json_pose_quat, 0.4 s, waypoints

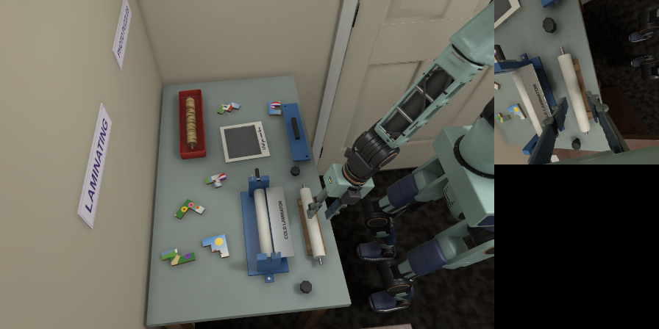R 452 80 77, 28 2 -96, -96 -4 -28, 44. Base. Camera 654 510 925, -1 -58 -82, -100 4 -2
{"arm": {"position": [0.452, 0.080, 0.077], "rotation": [0.104, -0.715, 0.684, -0.096], "gripper": 0.044}, "base": [0.000, 0.000, 0.000]}

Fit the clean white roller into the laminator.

{"arm": {"position": [0.467, 0.082, 0.038], "rotation": [0.102, -0.716, 0.683, -0.101]}}
